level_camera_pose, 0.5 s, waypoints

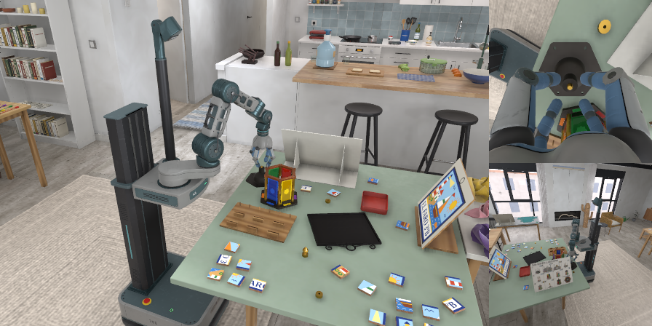R 91 892 1768, 0 100 0, 81 0 -59, 53, tips 0 -36 158, 36 0 158, 0 36 158, -36 0 158. Base. Camera 1801, 0 45 89, 100 0 0
R523723692500600500581500441053t500500500i500500500m500500500r500500500 B500500500

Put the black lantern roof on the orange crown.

R522733692500600500581500441052
